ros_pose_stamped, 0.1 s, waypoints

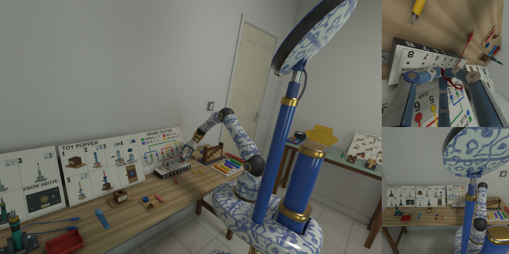R 575 -26 92, 3 67 -74, 7 74 67, 11, tips 0 -19 147, 10 0 142, -12 1 144. Base. Camera -259 932 711, 61 -74 -29, -74 -66 13
pose: {position: {x: 0.5745, y: -0.0261, z: 0.0923}, orientation: {x: -0.039, y: -0.933, z: -0.357, w: 0.001}}
gripper: {position: 0.0110}
thumb: {thumb_x: 0.0000, thumb_y: -0.0189, thumb_z: 0.1468}
index: {index_x: 0.0097, index_y: 0.0003, index_z: 0.1423}
middle: {middle_x: -0.0118, middle_y: 0.0012, middle_z: 0.1438}
base: {forward: 0.0000, left: 0.0000, turn_left: 0.000}

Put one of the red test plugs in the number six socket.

pose: {position: {x: 0.5778, y: -0.0269, z: 0.0829}, orientation: {x: -0.039, y: -0.933, z: -0.357, w: 0.001}}
gripper: {position: 0.0002}
index: {index_x: -0.0034, index_y: 0.0001, index_z: 0.1361}
middle: {middle_x: 0.0042, middle_y: -0.0007, middle_z: 0.1358}
